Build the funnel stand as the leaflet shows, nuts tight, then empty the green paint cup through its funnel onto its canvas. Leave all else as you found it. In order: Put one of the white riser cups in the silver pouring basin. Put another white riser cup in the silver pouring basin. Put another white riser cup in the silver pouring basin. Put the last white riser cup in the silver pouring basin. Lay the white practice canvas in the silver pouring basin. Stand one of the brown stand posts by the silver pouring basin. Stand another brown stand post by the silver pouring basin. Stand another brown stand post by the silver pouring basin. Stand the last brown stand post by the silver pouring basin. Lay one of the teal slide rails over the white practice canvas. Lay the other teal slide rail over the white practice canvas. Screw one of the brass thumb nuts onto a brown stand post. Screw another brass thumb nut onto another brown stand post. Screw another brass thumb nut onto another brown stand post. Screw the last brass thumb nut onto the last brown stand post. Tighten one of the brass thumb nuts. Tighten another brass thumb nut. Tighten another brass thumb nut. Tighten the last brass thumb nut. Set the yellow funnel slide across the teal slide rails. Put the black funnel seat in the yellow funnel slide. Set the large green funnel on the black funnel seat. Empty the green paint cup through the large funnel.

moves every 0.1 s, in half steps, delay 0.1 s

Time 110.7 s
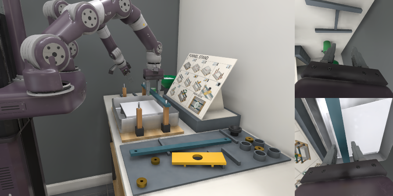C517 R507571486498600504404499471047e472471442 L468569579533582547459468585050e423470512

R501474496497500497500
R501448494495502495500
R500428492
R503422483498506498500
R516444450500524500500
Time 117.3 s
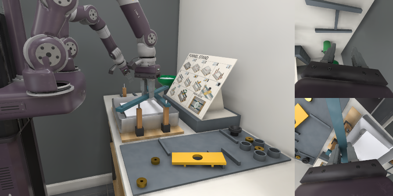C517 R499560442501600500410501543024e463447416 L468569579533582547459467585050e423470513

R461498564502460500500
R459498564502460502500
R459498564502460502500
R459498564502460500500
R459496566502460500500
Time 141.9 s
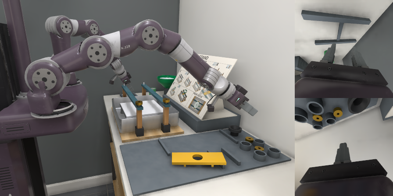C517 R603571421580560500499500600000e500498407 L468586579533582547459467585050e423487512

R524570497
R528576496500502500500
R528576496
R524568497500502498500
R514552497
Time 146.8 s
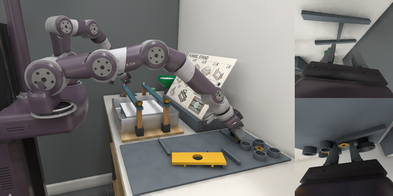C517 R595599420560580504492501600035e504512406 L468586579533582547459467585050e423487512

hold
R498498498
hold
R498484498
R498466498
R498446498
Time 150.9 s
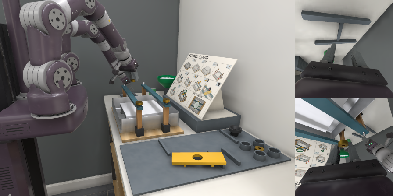C517 R479555512524580554408500540029e443469426 L468586579533582547459467585050e423487512

R427498561502480500500
R455508536502488500500
R479512515
hold
R498500498
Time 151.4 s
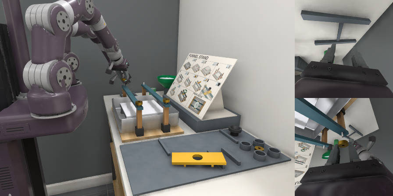C517 R466557524518580558404500529029e440473433 L468586579533582547459468585050e423487512

hold
hold
R498510500500498500500
R498522502
R500524500
R500520498
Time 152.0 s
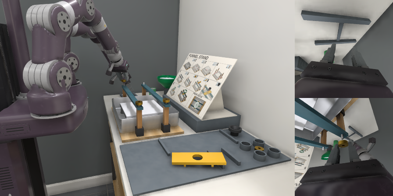C517 R466559524517580558404500528029e440474435 L468586579533582547459468585050e423487512

hold
hold
hold
hold
R500504498
R500508498500500500515
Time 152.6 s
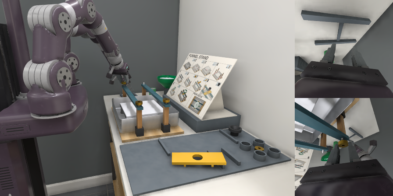C517 R466562525517580558404500528029e440475436 L468586579533582547459468585050e423487512

hold
hold
hold
R499494496
R499474494498500500500
R502456489494500501500
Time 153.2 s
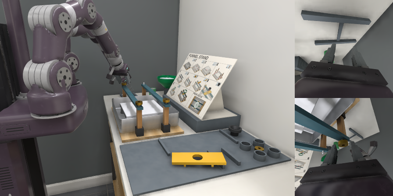C517 R466563525517580558404500528044e440476436 L468586579533582547459468585050e423487512

R516464462490504502500
R536484431488510503500
R562500417490516502500
R584506416494522499500
R595510416498524498500
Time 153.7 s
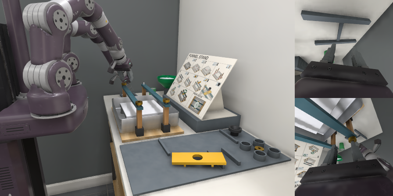C517 R473557513519584551406501534044e442470429 L468586579533582547459468585050e423487512

R595510418500524498490
R597508418503526495500
R597508418506526490500
R599508417510526488500
R599506417512526487500
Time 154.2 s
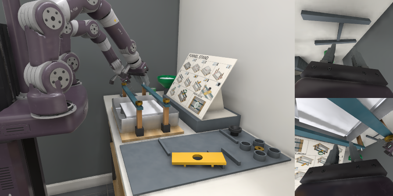C517 R498559492532583546416502554034e448468420 L468586579533582547459468585050e423487512

R598506415513526485500e530500477
R600506413511528483500e535500480
R601506407509528486500e536506478
R597506401506528489500e535510474
R588504397504528491500e533508472
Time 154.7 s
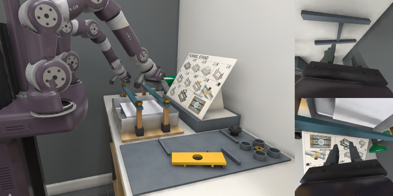C517 R523561471552573544431505572034e456469414 L468586579533582547459468585050e423487513

R582502394501528494500
R575504390500526498500
R568504387500524502500
R561502385500522508500
R556502382501522512500
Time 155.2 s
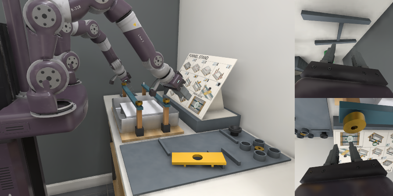C517 R543563445563571532449505586034e464470406 L468586579533582547459468585050e423487512

R555502384501522514500
R554506388501520516500
R554512400501518516500
R557518414501516512500
R566526425500514508500
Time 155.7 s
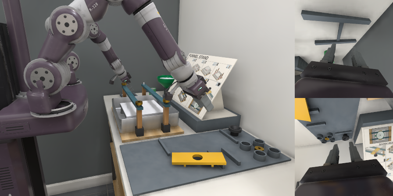C517 R557565417557579524464498593034e479466397 L468586579533582547459468585050e423487512

R580536436502512502500
R593548449503510493500 L498498498
R599558466503506487500
R593556484504504481500
R579544497503502475500
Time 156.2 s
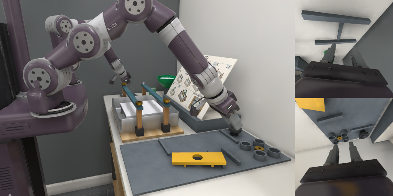C517 R579576402559578520473496596034e494482390 L468586579533582547459467585050e423487512

R566534502502500471500
R556530502500500473500
R547528500501502484500
R535522501
R518510500
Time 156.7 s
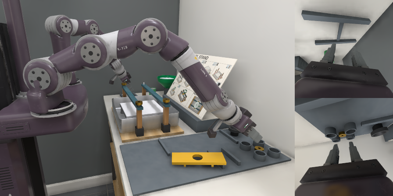C517 R595587402573565520474500596034e503500390 L468586579533582547459467585050e423487512

hold
R498498500
R498498500500500498500
hold
hold
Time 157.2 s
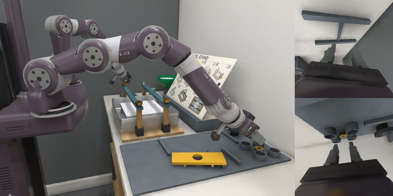C517 R598588402574565520474500597034e504503390 L468586579533582547459467585050e423487512

hold
R509518504
R522536508
R529544510502500498500
R526536509
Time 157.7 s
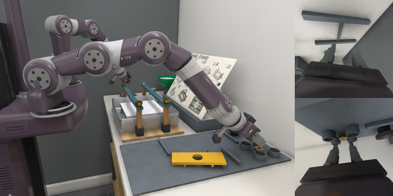C517 R600592403574565520474500596034e505509390 L468586579533582547459467585050e423487512

R515520505
hold
hold
hold
R498498498500500500466
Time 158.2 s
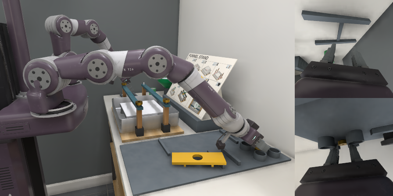C517 R604598404574564521474500596034e507517391 L468586579533582547459467585050e423487512

hold
hold
hold
R498496500
R498480500
R498460500
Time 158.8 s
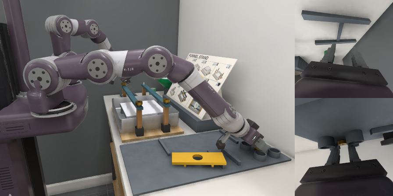C517 R604598404574564521474500596029e507516391 L468586579533582547459467585050e423487512

R498446498
R496442499
R496450499
R496460499
R498476498
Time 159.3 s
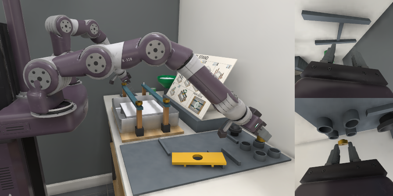C517 R604585404574564521474500596029e505507391 L468586579533582547459467585050e423487512

hold
hold
R496498501
hold
hold
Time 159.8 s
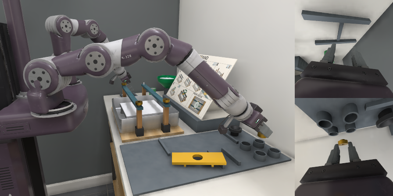C517 R604583404574564521474500596029e504505391 L468586579533582547459467585050e423487512

hold
hold
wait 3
R473486500
R449472501
R422456509500498500500
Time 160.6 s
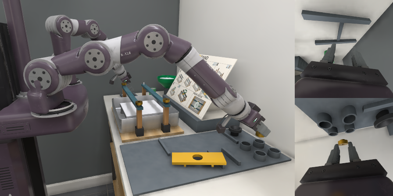C517 R601581404574564520474500597029e504502391 L469586579533582547459467585050e423487512

R404452521500496500500
R395452537500492500500
R397456553500490502500
R403464572500486502500
R410472585498486502500
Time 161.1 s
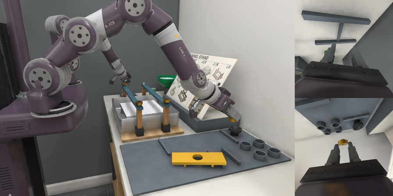C517 R577569413574563524469500595029e491480394 L468586579533582547459467585050e423487512

R418478593494490499500
R423482598487496497500
R426486604491490498500
R427486606498482500500
R426484604502476502500
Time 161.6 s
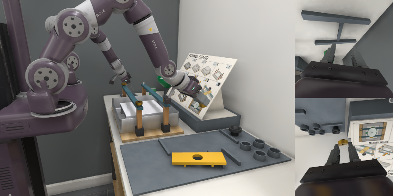C517 R557564438572564526461507592029e479470408 L468586579533582547459468585050e423487512

R426486604504474501500
R425486606504472501500
R425484606502472502500e460496531
R425484606502472502500e459498529
R424484604504474501500
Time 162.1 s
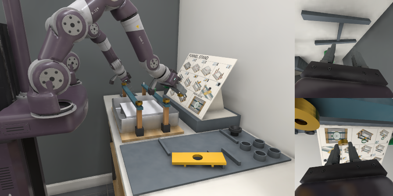C517 R538561466564564542441505581029e469467417 L468586579533582547459468585050e423487512

R424482604504474501500
R424482604504474501500
R425482606502474502500
R424484604502474502500
R424484602502474502500
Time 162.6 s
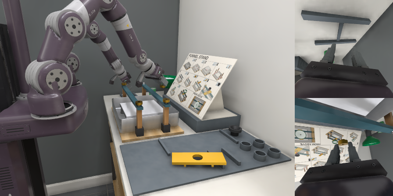C517 R519557494552564557425503566029e460466426 L468586579533582547459467585050e423487512

R424482602502474502500
R424482602502476502500
R424484602502478502500
R429484599504480501500
R439486589504482501500
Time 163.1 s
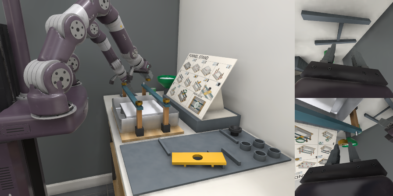C517 R500554521538564567413502549029e453469435 L468586579533582547459467585050e423487512

R466498562502490502500
R491508533
R501508512
R500502502
R500498498
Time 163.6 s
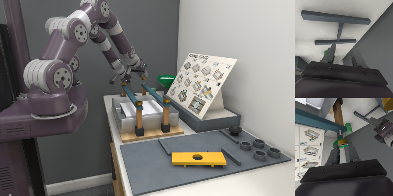C517 R495555533534564569410500543029e452474442 L468586579533582547459468585050e423487512

hold
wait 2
R501496496
hold
R501496496
hold
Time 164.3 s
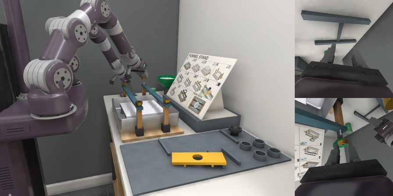C517 R495555533534563570410500544029e452474442 L468586579533582547459468585050e423487512

hold
hold
R499512496
R497526497500498500500
R497526497
R499520496
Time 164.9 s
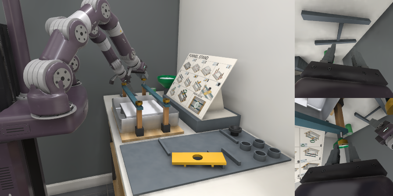C517 R495558532533563570410500543029e452476443 L468586579533582547459468585050e423487512

R499510496
hold
hold
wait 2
R498498498
hold
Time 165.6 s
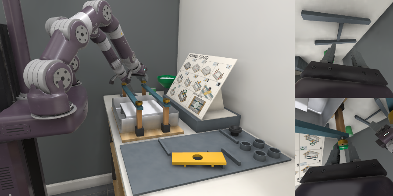C517 R495561532533564570410500543029e453477444 L468586579533582547459468585050e423487512

hold
hold
R499502496
R499506496500500500515
hold
R498500498
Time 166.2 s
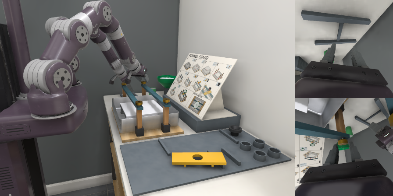C517 R495562532533564570410500543045e453478445 L468586579533582547459468585050e423487512

hold
hold
hold
R500494498e500496502 L500494498e502496502
R500482498e500484502 L500482498e502484502
R499464496e500470500 L500464498e500468500
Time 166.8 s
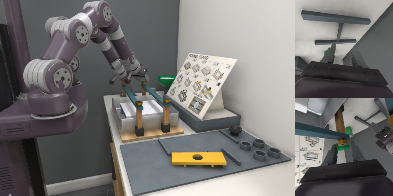C517 R495562532533564570410500543044e453478445 L468586579533582547459468585050e423487512

R499454496e497462497 L497452497e500458500
R499458496e498464500 L497456497e500462500
R498460498e500464500 L498460498e500464502
R498464498e500466502 L500464498e502466502
R500464498e500466502 L500466498e502468502
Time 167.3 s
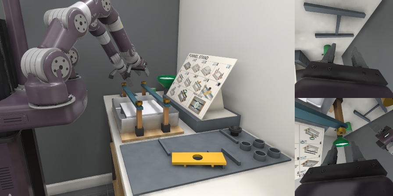C517 R495552532533564570410500543044e453468444 L468576579533582547459467585050e423477512

R499464496e500466502 L499464496e500466500
R499462496e500466500 L499462496e500464500
R497464497e500468502 L498462498e500466502
R500474498e501472506 L498474498e500476502
R500488498e501484506 Le500490502
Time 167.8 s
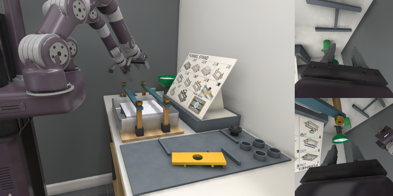C517 R495542532533564570410500543044e453459444 L468566579533582547459468585050e423468512

L500496498
hold
hold
hold
R496500474489490488504 L497476497503496503500
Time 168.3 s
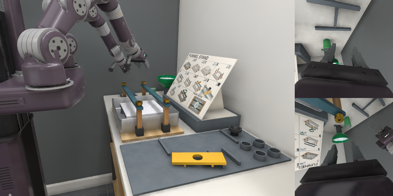C517 R495541532533564570410500543044e453457445 L468565579533582547459468585050e423467512

R497506449475478477500 L497454495503490503497
R499512418462464467500 L497438486498478500500
R498518394450450460500 L497438476489462494500
R499520380444440457500 L495458458475442481500
R497520374440432460500 L494480444467426468500
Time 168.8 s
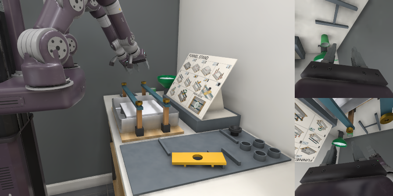C517 R494544517532573560405529515048e453451439 L468554577525583550446470578047e426452513

R499520369441428464500e499474449 L495494438461416463500
R498520367442426469500e497480449 L494500434461410463500
R497520370444424477500e502484451 L496502433462408467500
R497520370445422483500 L496502433463406471500
R496520368448422489500 L495502431466404475500
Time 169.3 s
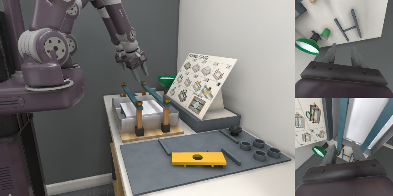C517 R493549484525590537434543439048e452444426 L467552561518591538403511520047e430442510

R494520368452422496500 L495504431469404478500
R494518368457422501500 L495502431471402480500
R494518368462426506500 L495502429472400484500
R492516379468432511500 L495500428472400485500
R492512395474440514500 L497500427471400488500
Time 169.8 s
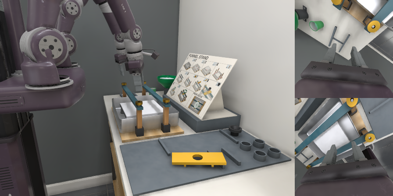C517 R492554451510599512496512401048e455441416 L466552544508597524428522434047e431439505

R493508422482456512500 L497500429467400491500
R495506446490472510500 L497500431468402493500
R498502472495486505500 L497502439475414497500
L497506449484430503500
R498498498498500500500 L497514468491456504500
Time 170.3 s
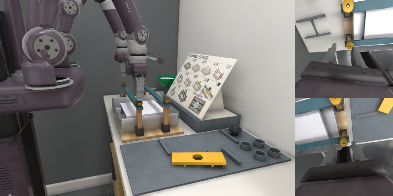C517 R490557433498600501530501405048e459441411 L465553526503600503507503400047e432438502

L497520484497480503500
L497514497
L498504498
hold
hold
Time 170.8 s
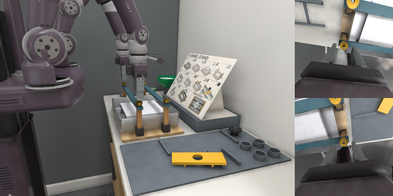C517 R490557433498600500530500405048e459441411 L465556522500600500528500404047e434439502

R502516498500500498500 L497516497500498500500
R504534499501500496500e510510506 L497534497e527516519
R502540500e519524514 L498538498
R500534500e517518513 L498530500
R500520498e512512508 L498518498
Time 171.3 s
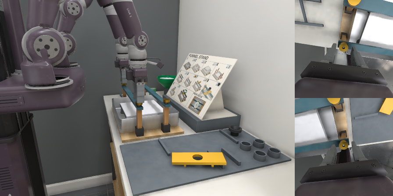C517 R491562433499600500530500405048e462444413 L465562522500600500529500404047e439442505

R497504497500500498460e502502502 L498504498500500500460
R497496497500500498460e500498500 L497496497500500500460
R498498498500500500460e500500500 L498496498500500500466
R500500500500500500490e500500500
R500498498500508500490e500500500 L500498498500508500500
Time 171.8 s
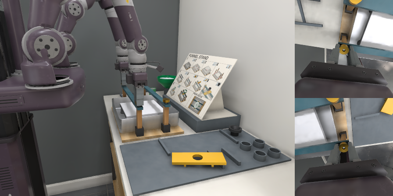C517 R491565433500600500530500405029e463446414 L464564522500600500529500404029e440444506

R500498498502548500490e502498500 L500498498500548500500
R498498498502592500500 L498498498500592500500
R498498498502614500500 L498498498500614500500
R500498500502620500500 L498498498500620500500
R500498500502620500500 L498498498500620500500
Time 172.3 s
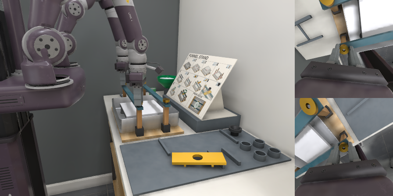C517 R491565433500600500476500403029e464445414 L464565522499600500474499404029e440444506

R500498500502620500500 L498498498500620500500
R500498498502620500500 L498498498500620500500
R500498498502620500500 L497498497500620500500
R500500500502618500500 L497498497500618500500
R500500500502618500500 L498498498500618502500
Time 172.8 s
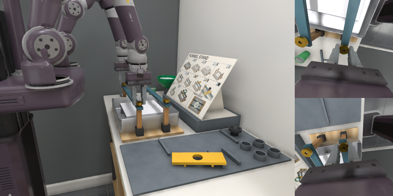C517 R491565433499600500402499478029e464445414 L464565522500600500402500480029e440444506

R500498498502620498500 L500498498500620502500
R498498498500620500500 L498498498500620502500
R500500498500620500500 L498498498502620500500
R500500498500618500500 L498498498502620500500
R498498498502620500500 L498498498500620502500
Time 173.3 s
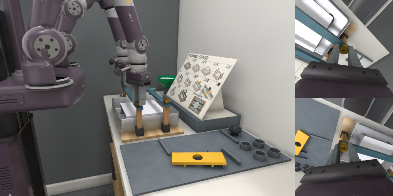C517 R491565433500600500436500577029e464445415 L464565522500600500437500578029e440444506

R498498498502620500500 L498498498500620502500
R500498498500620500500 L498498498502620500500
R500498498500620500500 L498498498502620500500
R498498498502620500500 L498498498500618500500
R498498498502620498500 L500498498500618502500
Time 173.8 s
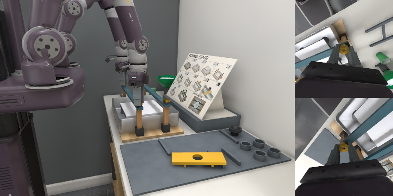C517 R491565433500600500539501592029e464446415 L464565522500600500541500591029e440444506

R498498498502618500500 L500498498502618500500
R500498498502618500500 L498498498502620500500
R500498498502620500500 L498498498500620500500
R500498498500620500500 L498498498500620500500
R500498498500620500500 L498498498502620500500
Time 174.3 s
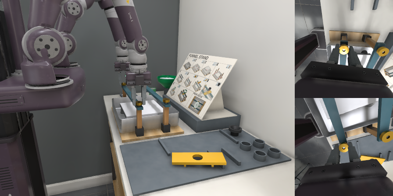C517 R491565433500600500600500508029e464446415 L464565522500600500600500506029e440444506

R498498498502612498500 L498498498502612500500
R498498498500572498500 L500498498500572500500
hold
R500498498500504500500 L498498498500504500500
hold
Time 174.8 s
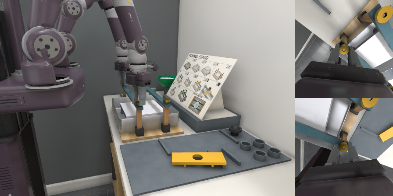C517 R491565433499600499578500437029e464446415 L464565522500600499577499436029e440444506

hold
R500498498500500498515 L498496498500500500514
hold
hold
hold
